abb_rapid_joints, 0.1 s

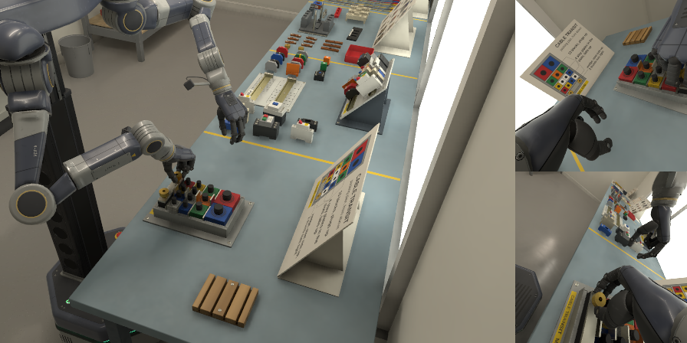R joints 55 44 -97 111 59 -66 -25, 356 -33 83, 0 0 -100, 21 98 0, 16, tips 10 31 123, 25 62 125, 5 61 125, -10 42 56, -22 42 51. L joints 61 80 -107 114 53 -46 36, 447 152 131, 0 -1 -100, -86 50 0, 36, tips 14 -22 124, 24 -72 126, 6 -72 126, -10 -40 66, -21 -39 59. Torso joints 637. Base. Camera 877 -953 960, -22 74 -63, 95 32 5
T_ROB_R: MoveAbsJ [54.8,44.4,-96.9,111.0,59.4,-66.2,-24.9], vmax, fine, tool0;
T_ROB_R: g_MoveTo 15.9;
T_ROB_R: Set_thumb [9.8,30.8,123.3];
T_ROB_R: Set_index [24.7,62.3,124.6];
T_ROB_R: Set_middle [4.6,61.1,124.7];
T_ROB_R: Set_ring [-10.3,42.4,56.1];
T_ROB_R: Set_little [-21.9,42.2,50.9];
T_ROB_L: MoveAbsJ [61.5,80.1,-107.1,114.3,52.8,-46.2,35.9], vmax, fine, tool0;
T_ROB_L: g_MoveTo 35.6;
T_ROB_L: Set_thumb [14.5,-21.6,124.2];
T_ROB_L: Set_index [24.0,-72.2,125.5];
T_ROB_L: Set_middle [6.3,-72.3,125.6];
T_ROB_L: Set_ring [-9.9,-40.2,65.8];
T_ROB_L: Set_little [-21.1,-39.3,59.2];
Set_torso [636.6];
Set_base [0.0,0.0,0.0];

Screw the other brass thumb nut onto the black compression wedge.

T_ROB_R: MoveAbsJ [54.9,44.3,-96.9,111.4,59.0,-66.4,-24.1], vmax, fine, tool0;
T_ROB_R: g_MoveTo 15.1;
T_ROB_R: Set_thumb [8.6,29.8,123.2];
T_ROB_R: Set_index [25.7,63.4,124.6];
T_ROB_R: Set_middle [4.9,62.6,124.8];
T_ROB_R: Set_ring [-10.3,41.3,56.1];
T_ROB_R: Set_little [-21.5,42.0,51.1];
T_ROB_L: MoveAbsJ [61.5,80.0,-107.1,114.4,52.8,-46.2,35.9], vmax, fine, tool0;
T_ROB_L: g_MoveTo 36.0;
T_ROB_L: Set_thumb [14.6,-21.6,124.2];
T_ROB_L: Set_middle [6.3,-72.4,125.6];
T_ROB_L: Set_ring [-9.9,-40.2,65.9];
T_ROB_L: Set_little [-20.8,-39.3,59.2];
Set_base [0.2,-0.1,0.0];
